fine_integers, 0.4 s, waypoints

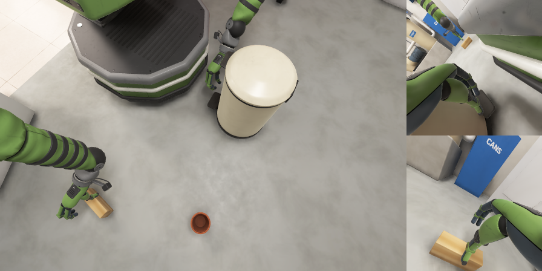R 273 -745 117, -5 -27 -96, -14 -95 28, 75, tips 15 -4 144, 23 86 144, 6 86 144. L 420 -11 124, 21 -12 -97, 20 98 -7, 25, tips 15 -21 147, 23 -61 144, 6 -61 144. Camera 635 -505 913, -15 28 -95, 84 54 3
27326,-74534,11704,28553,-2149,-367,7533,1533,-421,14410,2305,8592,14386,602,8632,14356,42010,-1116,12384,2837,28969,-1406,2526,1451,-2074,14709,2309,-6104,14381,593,-6095,14383

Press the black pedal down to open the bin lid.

27182,-74491,5611,28554,-2148,-369,6021,1494,401,14574,2303,7781,14388,599,7823,14360,42412,-2185,10865,2839,28968,-1407,1255,1457,-2679,14668,2312,-5285,14387,592,-5275,14389
